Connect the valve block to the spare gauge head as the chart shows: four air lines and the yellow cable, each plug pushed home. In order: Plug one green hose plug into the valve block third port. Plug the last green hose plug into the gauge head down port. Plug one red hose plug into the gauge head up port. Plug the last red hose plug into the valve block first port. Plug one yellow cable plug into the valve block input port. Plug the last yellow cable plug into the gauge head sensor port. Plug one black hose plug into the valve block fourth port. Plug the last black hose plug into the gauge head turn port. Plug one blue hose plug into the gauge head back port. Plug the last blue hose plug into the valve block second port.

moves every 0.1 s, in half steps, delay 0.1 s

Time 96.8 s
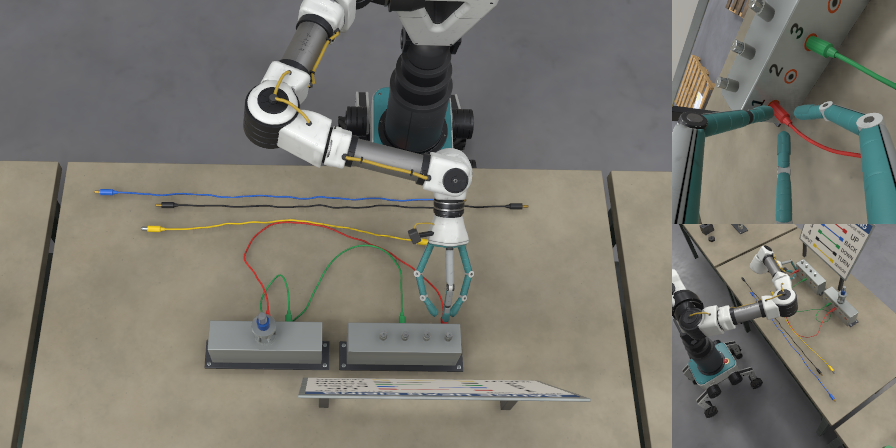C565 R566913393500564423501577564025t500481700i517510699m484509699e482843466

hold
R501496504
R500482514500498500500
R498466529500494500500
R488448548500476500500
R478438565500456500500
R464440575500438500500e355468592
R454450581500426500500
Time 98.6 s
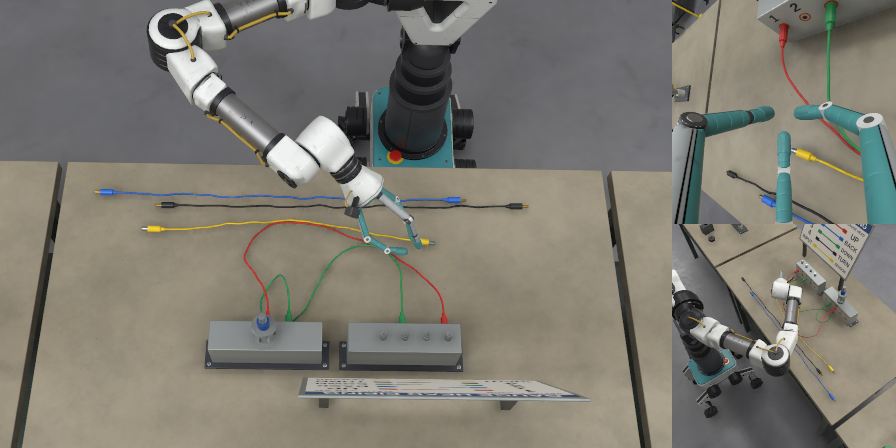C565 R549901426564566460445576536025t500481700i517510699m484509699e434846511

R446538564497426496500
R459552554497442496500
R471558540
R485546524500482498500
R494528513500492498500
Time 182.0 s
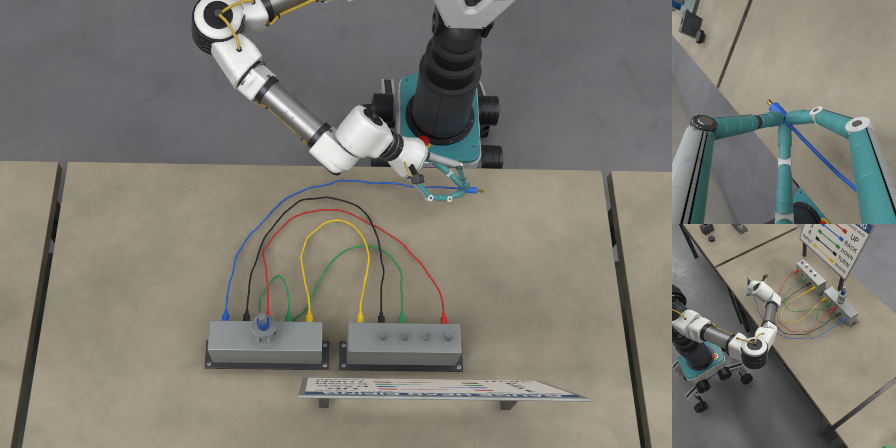C565 R580910462577563491437577507003t500492698i507505699m494504699e454848522

hold
hold
R493490477500510500500
R482484454500522500500e495486509
R473480433500542500500
R468480426502558502500
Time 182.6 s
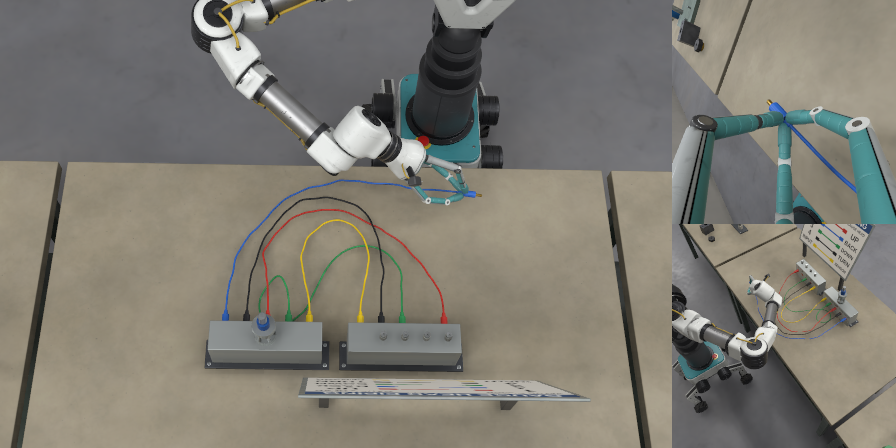C565 R578908458576563486438577511003t500492698i507505699m494504699e454848522

R468482424500568502500
R468482426500572502500
R470486429500570502500
R473488433500568502500
R473490435502566502500
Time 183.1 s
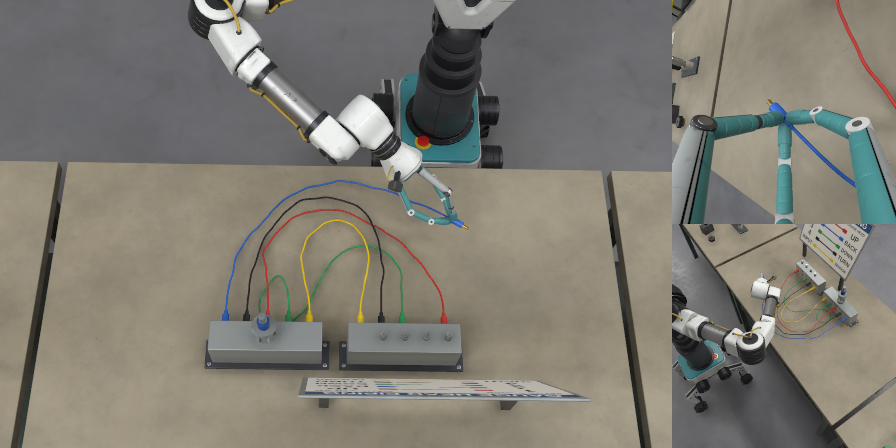C565 R572906443565564459446577534003t500493698i507505699m494504699e455837523

R470492429502570502500
R467494420500576502500
R468496411500580500500
R472498407498584500500e548532419
R475502404498584500500e568534404
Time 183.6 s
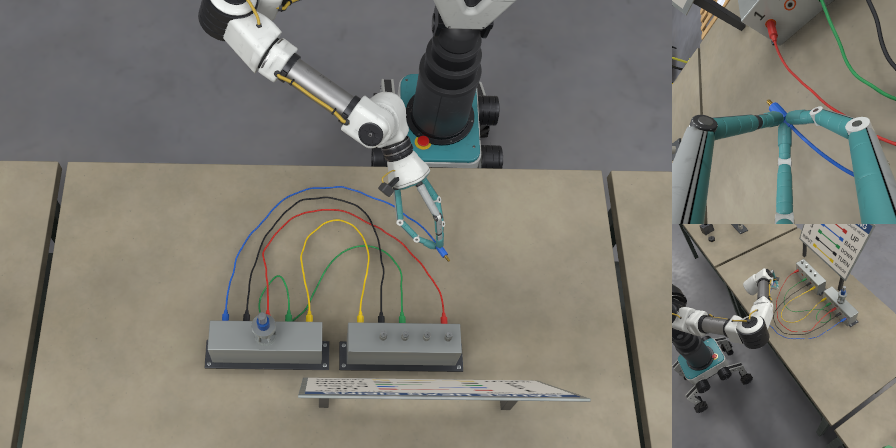C565 R563906426537566435468575557003t500493698i507505699m494505699e462826514

R479510404498582500500e577532399
R482522395498570500500e590522401
R486530395498554502500e583522414
R490534407500534502500e564524437
R492530428e541522460
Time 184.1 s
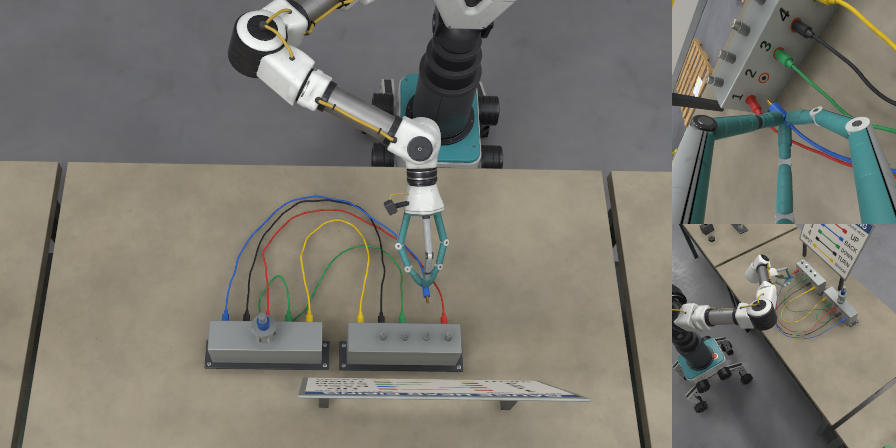C565 R557910406505565424496576565003t500493698i507505699m494505699e476831497

R494520456
hold
hold
R502498500498500500500
hold
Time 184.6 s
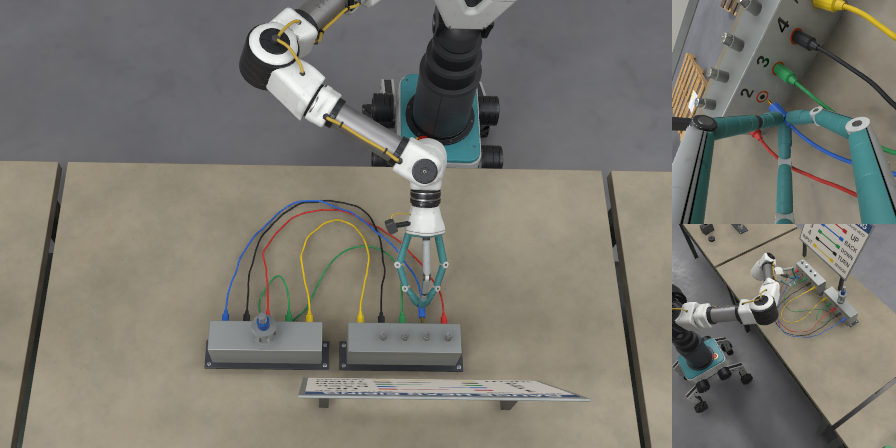C565 R556913398500566425499575566003t500493698i507505699m494505699e481833491

hold
R502498502
hold
R504498497500502500500
R505496491
R507496489
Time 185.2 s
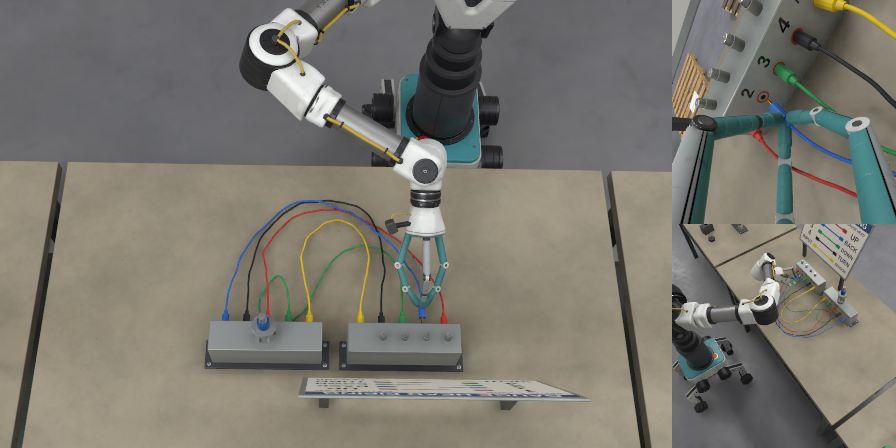C565 R556913398500565424500576565003t500493698i507505699m494505699e481833491

R504496487500502500500
R504496487
R502496486
R502496486
R502496486
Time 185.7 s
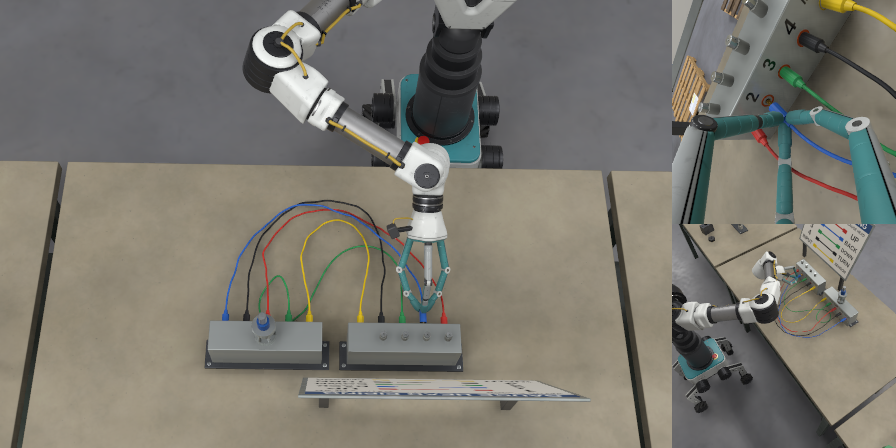C565 R556913395499565424500576565003t500493698i507505699m494505699e483834490

R500496486
R500494484
R500494482
R499494480
R499494480i480486490m519486490
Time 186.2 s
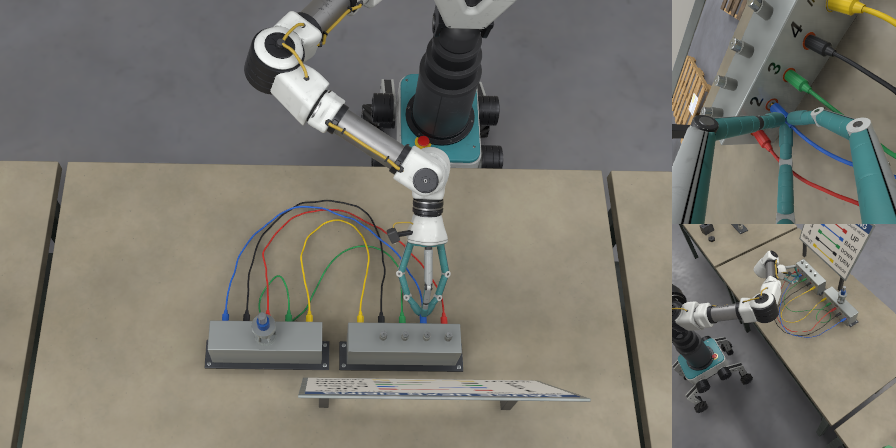C565 R556913393500566425500575566003t500495697i507507699m494506700e484834489

R499492478
R499492476
R499492474
hold
hold
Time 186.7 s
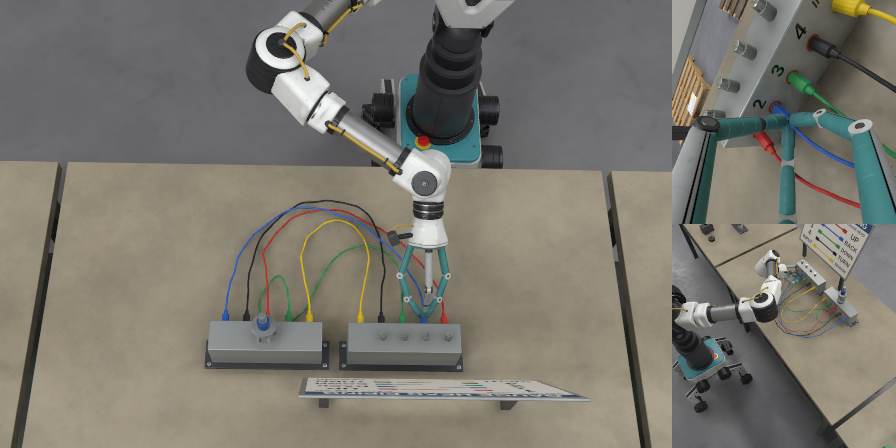C565 R556912392500566425500575566004t500498696i507509699m494509699e484834489

R499498490e500498500
R499500496
R500502500
R501502504
R503502508
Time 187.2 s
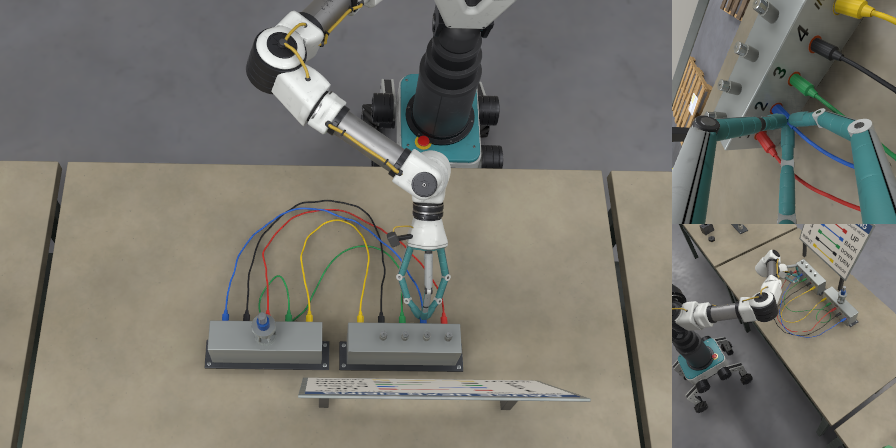C565 R556912391500566425500575566003t500497696i507509699m494508699e484834489

R504504512
R504502512
hold
hold
hold
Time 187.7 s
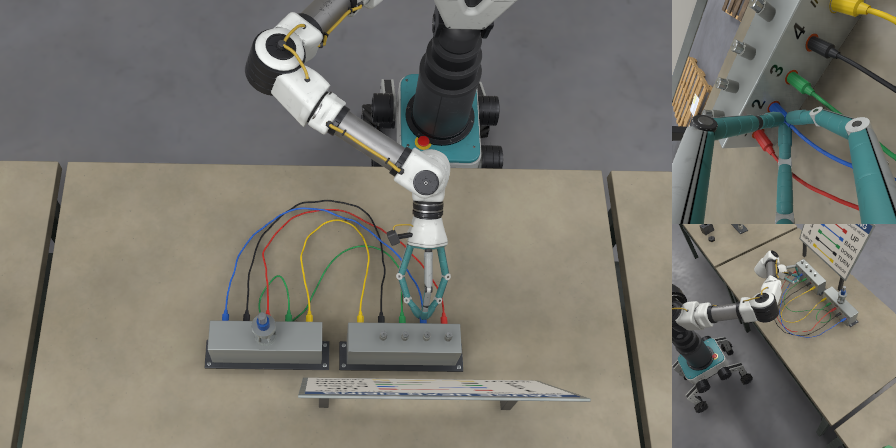C565 R556913392499565424500576565003t500493697i507505699m494505699e484834489

R502496502500500500500
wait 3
Rt500513495
R503498504t500509497i485490492m515490492
R503498508t500495500i499498497m500498497
R503500508502500500500t500481502i514507500m485507500
Rt500478503i518510501m481510501
Rt500484502i517511502m482511502
Ri507504500m492505500
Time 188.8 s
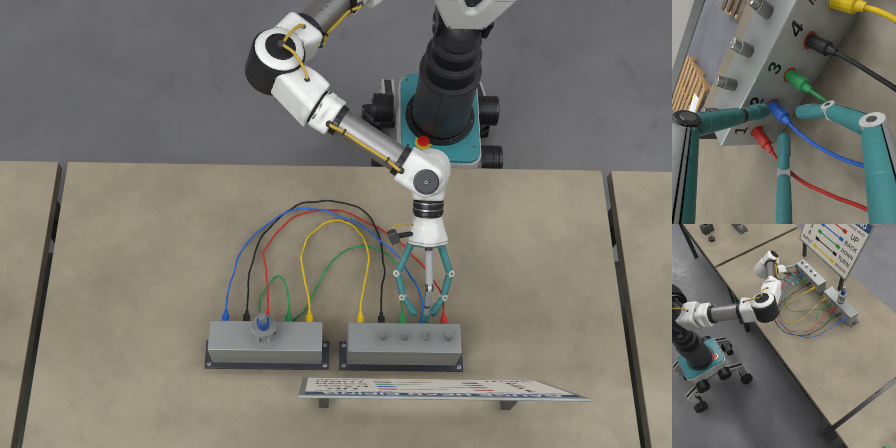C565 R556913393500566424501576566038t500473700i522512699m479512699e484834489

Rt500499500i503502500m496503500
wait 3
R501488510m497502500
R503474520
R503450536m498502501
R503424552e477464527
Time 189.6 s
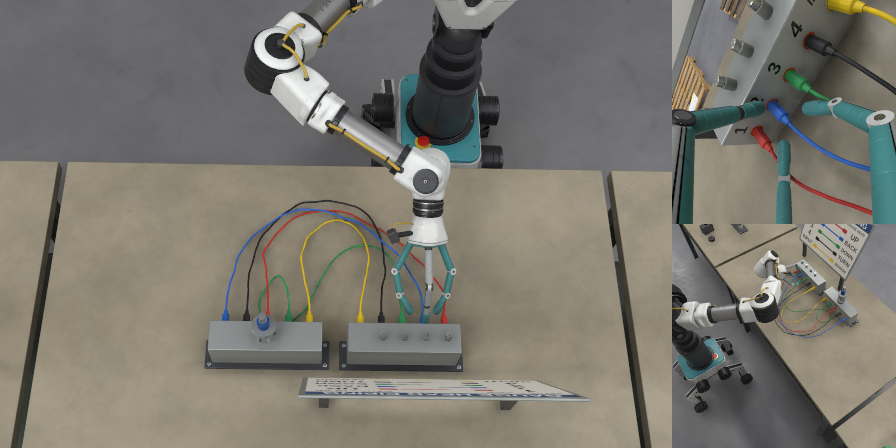C565 R556912393500566425501575566047t500470700i525515699m474515699e483834490

R503400566i500499500m501499500e469448538
R503382580m502498500
R503378584
R503382580i499500500
R503400568
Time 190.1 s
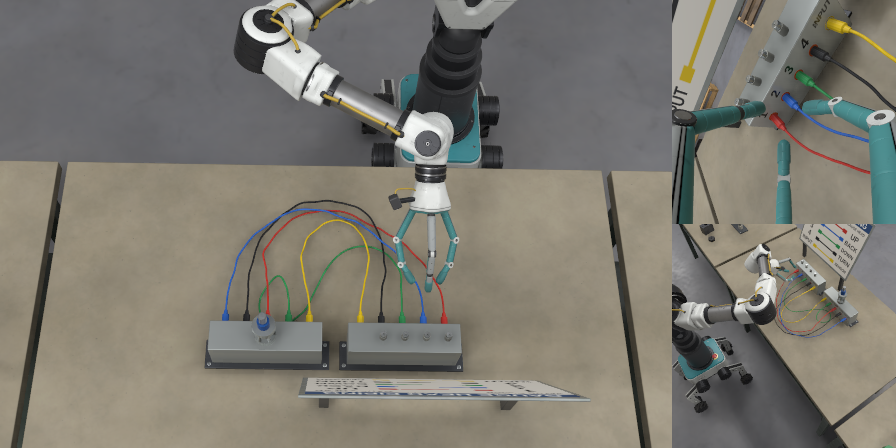C565 R556895405500566424501576566047t500470700i526514699m474515700e478825496

R503424552e486464530
R503448536
hold
hold
hold
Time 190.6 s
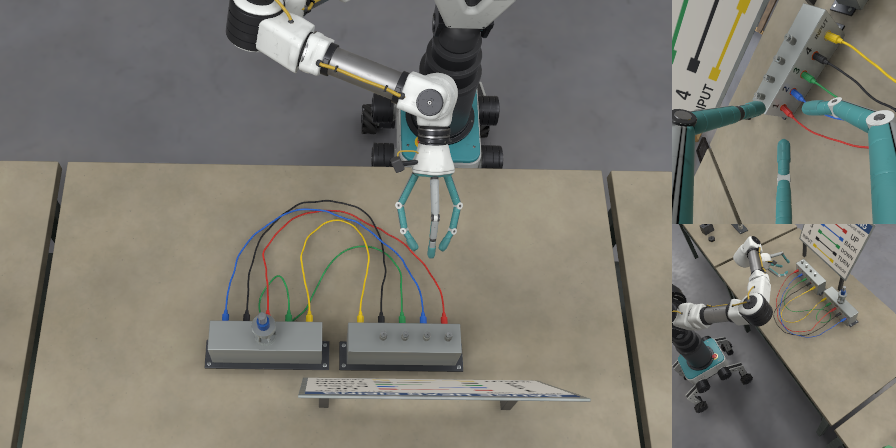C565 R556881415500566425501575566047t500470700i525515699m474515700e475818502

hold
hold
hold
hold
hold
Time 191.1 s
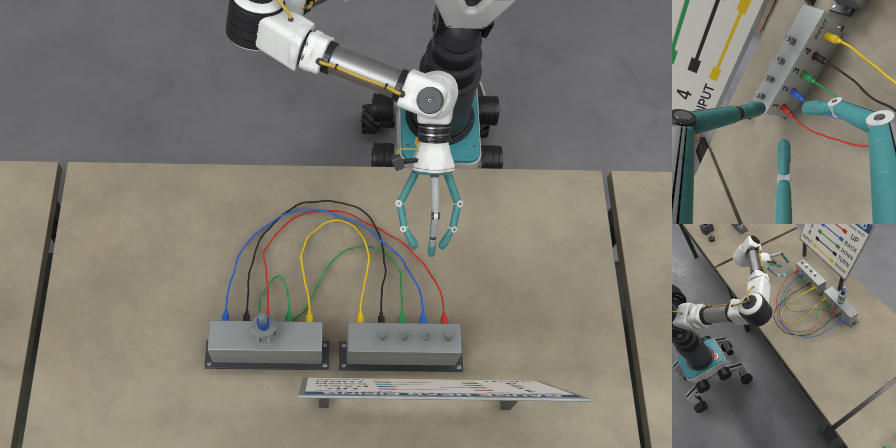C565 R556881415500566425501575566047t500470700i525515699m474515700e475817502

hold
hold
hold
hold
hold
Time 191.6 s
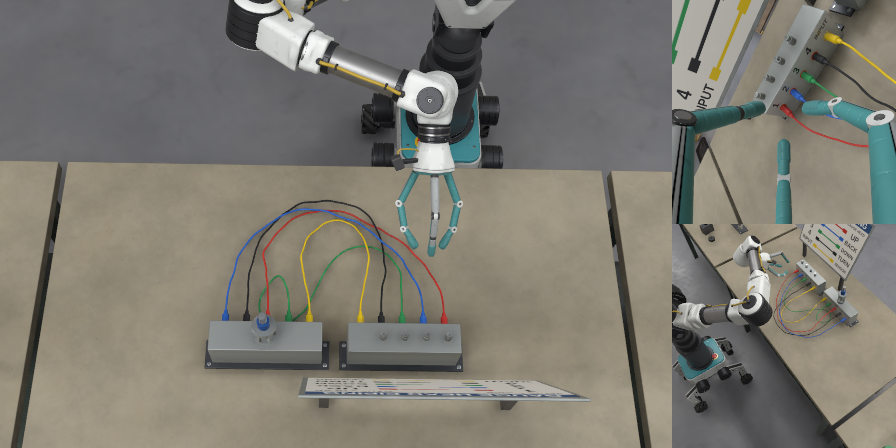C565 R556881415500566425501575566047t500470700i525515699m474515700e475817502

done
